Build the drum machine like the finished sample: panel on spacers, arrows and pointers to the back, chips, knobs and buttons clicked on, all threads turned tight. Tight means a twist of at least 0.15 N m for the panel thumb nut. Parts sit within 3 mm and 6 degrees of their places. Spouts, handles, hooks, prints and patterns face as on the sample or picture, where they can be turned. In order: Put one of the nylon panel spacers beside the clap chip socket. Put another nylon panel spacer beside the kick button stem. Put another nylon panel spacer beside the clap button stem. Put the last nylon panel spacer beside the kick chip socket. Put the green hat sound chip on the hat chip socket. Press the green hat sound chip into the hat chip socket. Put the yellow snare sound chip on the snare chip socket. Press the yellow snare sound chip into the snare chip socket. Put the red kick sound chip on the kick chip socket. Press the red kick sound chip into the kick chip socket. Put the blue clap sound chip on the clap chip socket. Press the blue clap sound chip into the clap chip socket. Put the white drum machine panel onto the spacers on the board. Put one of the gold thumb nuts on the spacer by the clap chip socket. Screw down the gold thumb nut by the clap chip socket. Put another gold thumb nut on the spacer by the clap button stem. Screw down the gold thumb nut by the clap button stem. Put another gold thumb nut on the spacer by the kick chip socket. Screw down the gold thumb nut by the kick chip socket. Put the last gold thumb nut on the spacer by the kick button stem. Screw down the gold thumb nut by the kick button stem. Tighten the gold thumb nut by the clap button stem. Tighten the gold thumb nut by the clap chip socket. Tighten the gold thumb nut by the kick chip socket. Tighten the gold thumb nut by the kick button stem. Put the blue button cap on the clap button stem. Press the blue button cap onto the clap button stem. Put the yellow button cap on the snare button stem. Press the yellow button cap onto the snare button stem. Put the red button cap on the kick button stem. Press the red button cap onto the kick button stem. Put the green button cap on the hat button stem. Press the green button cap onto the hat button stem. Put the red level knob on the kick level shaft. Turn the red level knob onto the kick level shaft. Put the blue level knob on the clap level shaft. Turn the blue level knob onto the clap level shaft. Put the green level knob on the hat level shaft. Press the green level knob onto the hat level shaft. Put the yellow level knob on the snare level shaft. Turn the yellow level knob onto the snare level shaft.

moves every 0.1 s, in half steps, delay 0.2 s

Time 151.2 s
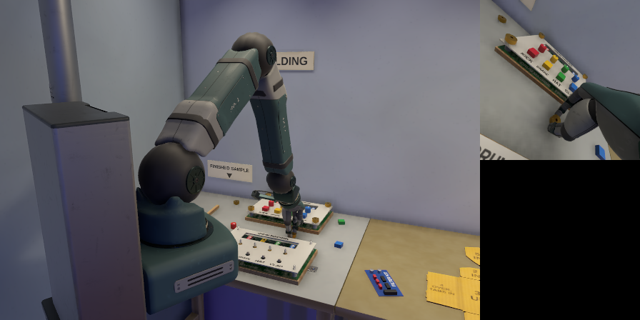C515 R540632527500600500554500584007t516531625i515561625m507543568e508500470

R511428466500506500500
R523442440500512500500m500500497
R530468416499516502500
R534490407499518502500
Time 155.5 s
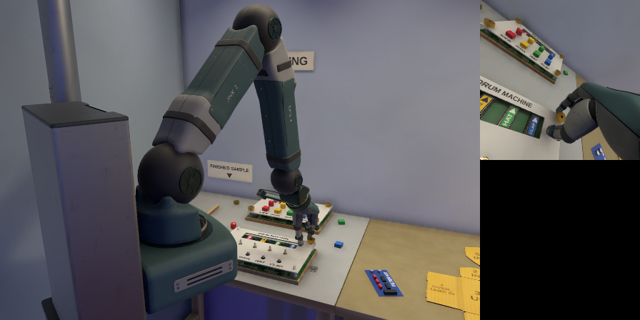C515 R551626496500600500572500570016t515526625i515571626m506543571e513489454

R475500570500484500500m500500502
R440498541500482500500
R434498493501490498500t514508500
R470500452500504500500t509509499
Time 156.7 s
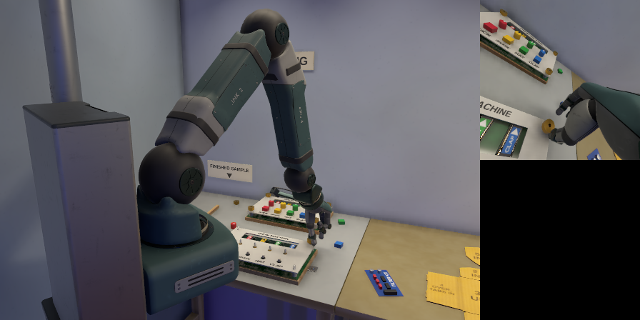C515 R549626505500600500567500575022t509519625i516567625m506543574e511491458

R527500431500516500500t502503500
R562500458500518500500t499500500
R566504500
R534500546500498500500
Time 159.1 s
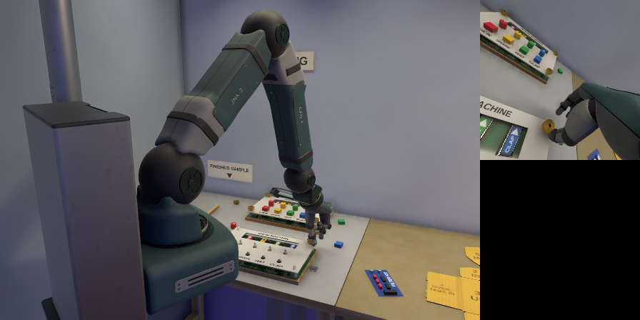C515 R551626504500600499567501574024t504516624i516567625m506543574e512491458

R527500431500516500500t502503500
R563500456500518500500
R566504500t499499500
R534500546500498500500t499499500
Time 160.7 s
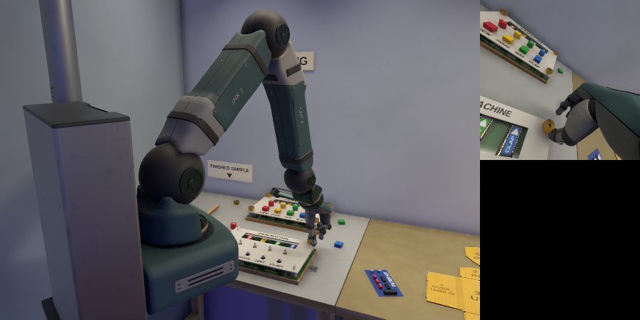C515 R549626505500600500567501575022t509519625i516567625m506543574e512491458

R528500429500518500500t502503500
R561500455499518502500t499500500
R564504503499510502500
R533500547500498500500
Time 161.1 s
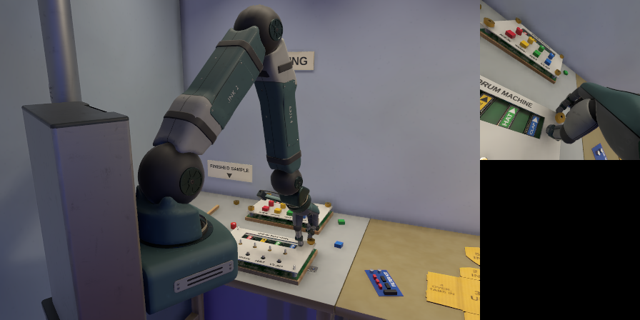C515 R551626495500600500572500570015t516527624i515570626m506543574e514489454

R476500569500484500500
R438500542500482500500
R433498494501490498500t513507500
R470500452501504498500t509510499
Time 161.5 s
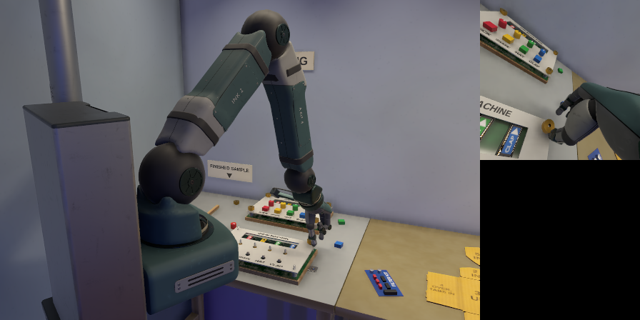C515 R551626504499600499568501574024t504516624i516567625m506543574e512491458

R527500431500516500500t502503500
R560500457500518500500
R565502502499510502500t499499500
R533500547500498500500t499499500
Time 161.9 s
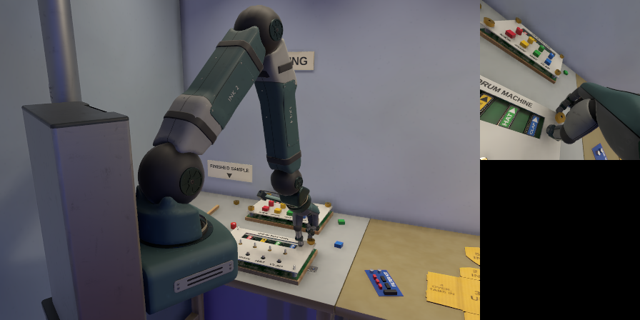C515 R549626496500600500571500571017t516527624i516574626m506543574e514490454

R476500569500484500500
R438500542500482500500
R433498494t514507501
R470500452500504500500t510509500
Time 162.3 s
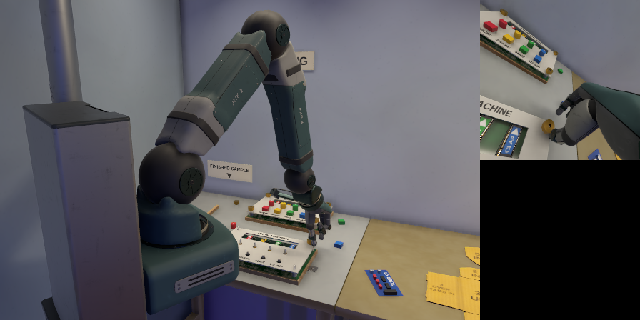C515 R551626504500600499567501574024t503516624i516567625m506543574e512491458

R527500431500516500500t502503500
R561500455500518500500
R566504500i499492499
R551500529i499496500
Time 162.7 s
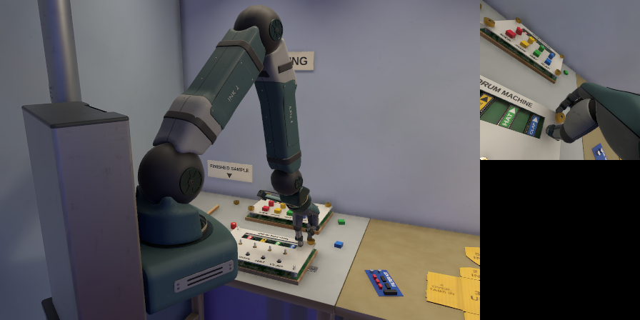C515 R549626496500600500571500571017t517527625i516574626m506543574e514490454

R524498522
R507498505i499500500
hold
hold
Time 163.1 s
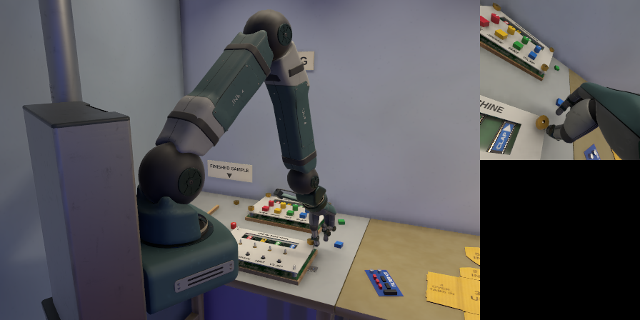C515 R557626500500600500572500569014t516527625i515567626m506543574e515491455

R468502531500490500500
R436500553500482500500
R427500520500486500500t505500500
R440498475t520505502
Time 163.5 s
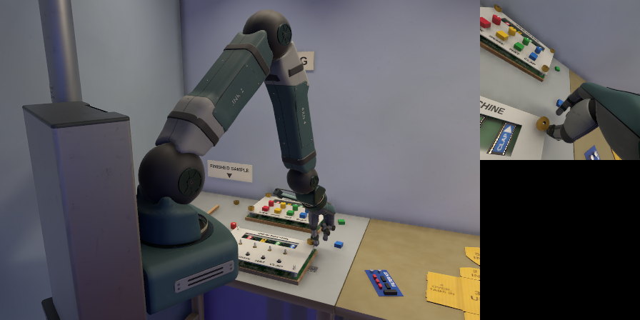C515 R553626503500600500569500572017t503524624i515568626m506543574e513491457

R494500442500510500500t511506500
R549500437502520501500t502502500
R568502477499516502500
R556502525499504502500t498500500i500492499
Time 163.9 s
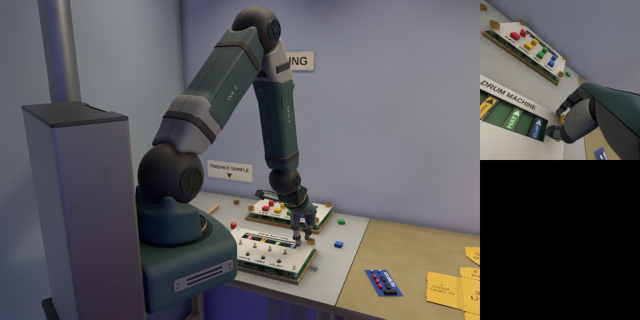C515 R547626498501600501569499572018t517526625i516575627m506543574e513489455

R507500559500492500500i501498500
R459500562500482500500i500499500
R461496517501490498500
R487496474501504498500t517510500
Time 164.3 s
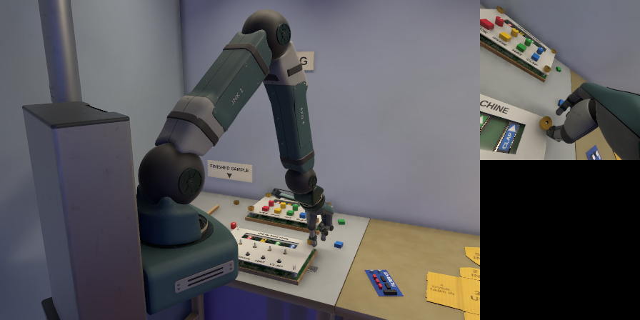C515 R553626503499600500569501572020t504520624i515567626m506543574e513491457

R503500465t509511499
Rt502504499
R500500497500502500500t498500500
hold
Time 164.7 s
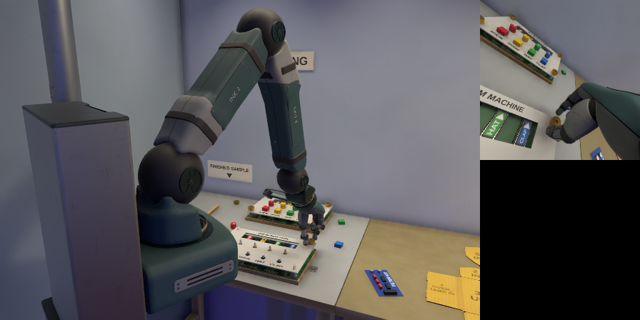C515 R550626500500600500569500572012t518528624i515567626m506543574e512490456

Rt498498500
R500498500500500500500
hold
R500500500
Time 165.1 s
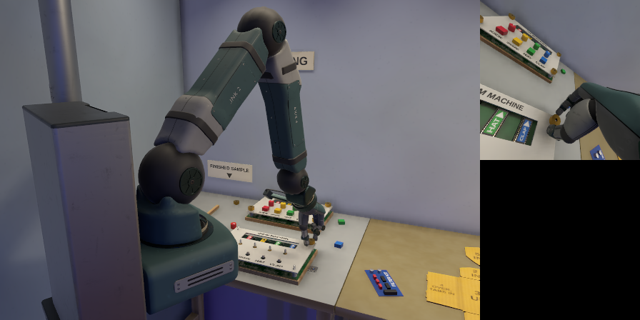C515 R550626500500600500569500572014t515527624i515567626m506543574e512490456

hold
hold
R472500505500494500500
R453502501500492500500
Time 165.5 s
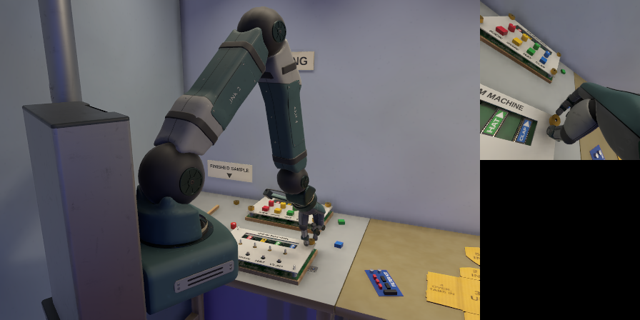C515 R550626500500600500569500572014t515526624i515567626m506543574e512490456

R492502473500504500500
R546500452500516500500
R569502478499514502500i499496499
R557502523i500491498
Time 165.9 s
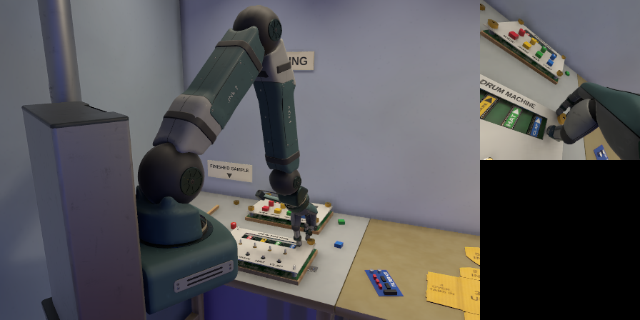C515 R547626498501600501569499572018t515526624i516575627m506543574e513489454

R506500561500492500500i500498499
R453500563500482500500
R433498519501484498500t507504500
R445498474501496498500t516511501
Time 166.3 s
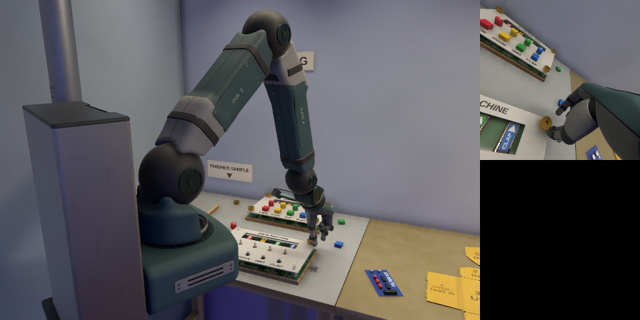C515 R551626504499600499568501573023t502517624i515567625m506543574e513491458

R495500441500510500500t506506500
R548498436500520500500t501501500
R566502476499516502500i499497500
R556502525499504502500t498499500i499492499
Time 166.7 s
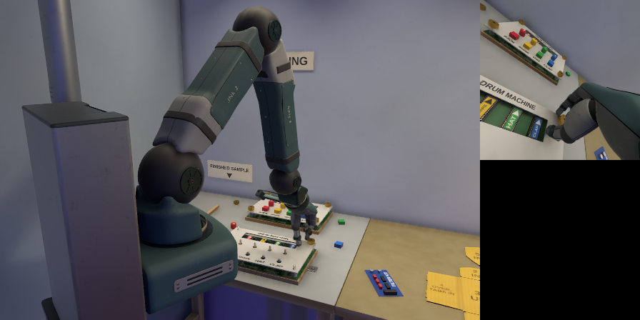C515 R547626498501600501569499572017t517527624i516574626m506543574e513489454

R506500561500490500500i500498500
R459500562500482500500
R461498517501492498500t507503500
R488496472503504500500t517511500
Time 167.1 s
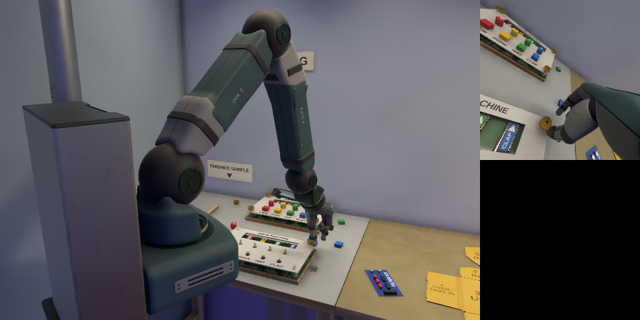C515 R551626504499600499568501574023t501517624i515567625m506543574e513491457

R503498465t509511499
R503498485500502500500t502503500
R501500498t499500500
Rt497498500
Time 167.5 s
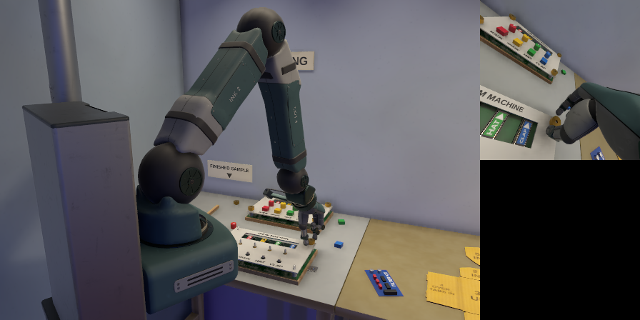C515 R550626500500600500569500572013t518528624i515567625m506543574e512490456

hold
hold
hold
R500486500t500494500i500506500
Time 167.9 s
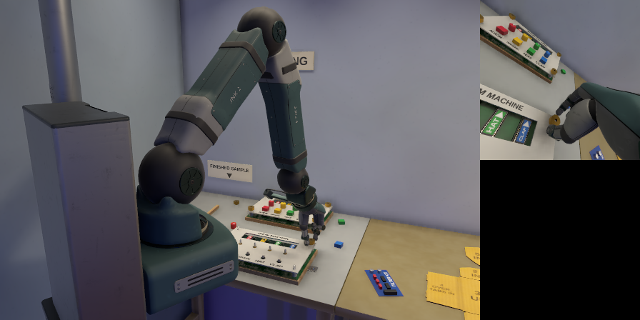C515 R550626500500600500569500572014t515526624i515567625m506543574e513490456

R494470501t500491500i500509500
R464468502500494500500
R439476506500488500500
R454486507
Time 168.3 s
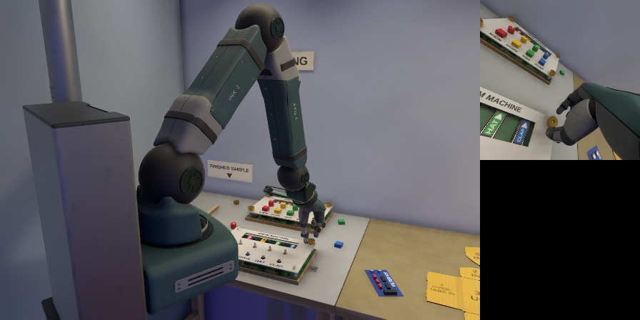C515 R549622500500600500569500573024t515520624i515574625m506543574e509486453

R483496503
R497500500
hold
hold
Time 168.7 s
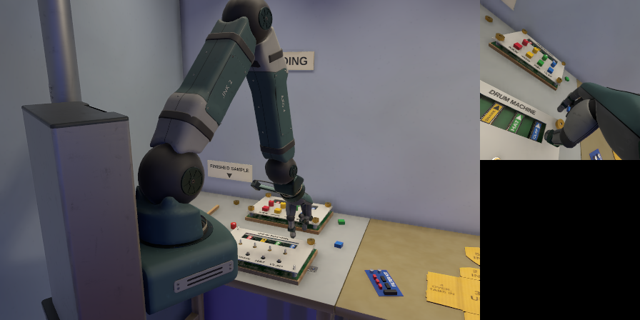C515 R541619501500600500565500576027t515517624i515576625m506543574e505484453

hold
hold
R500502500
Re508498510
Re512494514
